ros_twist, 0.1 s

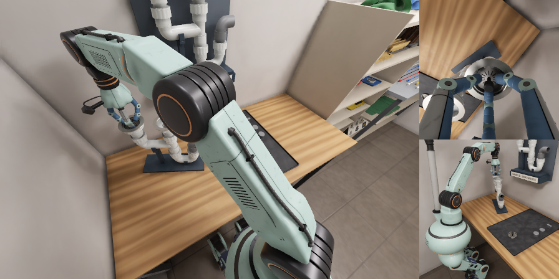R 539 250 322, -1 0 -100, 100 0 -1, 26, tips 0 -23 146, 18 10 145, -18 10 145. Base. Camera 42 174 708, 56 -30 -78, -47 -88 0

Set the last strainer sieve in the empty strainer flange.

twist: {linear: {x: 0.001, y: 0.000, z: 0.078}, angular: {x: 0.00, y: 0.00, z: 0.00}}
gripper: {position: 0.032}
thumb: {thumb_x: 0.000, thumb_y: 0.000, thumb_z: 0.000}
index: {index_x: 0.000, index_y: 0.000, index_z: 0.000}
middle: {middle_x: 0.000, middle_y: 0.000, middle_z: 0.000}
cmd_vel: {linear: {x: 0.000, y: 0.000}, angular: {z: 0.00}}
